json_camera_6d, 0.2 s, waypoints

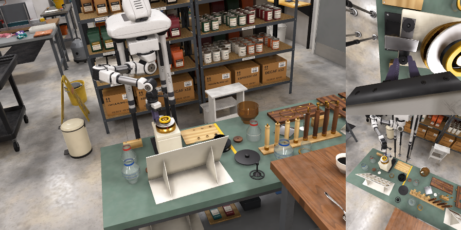R -104 21 1883, 12 86 49, 55 35 -76, 24. Base. Camera 1117, -12 -87 -48
{"arm": {"position": [-0.104, 0.021, 1.883], "rotation": [0.826, -0.359, 0.435, 0.551, 0.352, -0.757], "gripper": 0.024}, "base": [0.000, 0.000, 0.000]}

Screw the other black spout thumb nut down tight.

{"arm": {"position": [-0.103, 0.021, 1.884], "rotation": [0.882, -0.318, 0.347, 0.456, 0.389, -0.801], "gripper": 0.000}, "base": [0.000, 0.000, 0.000]}
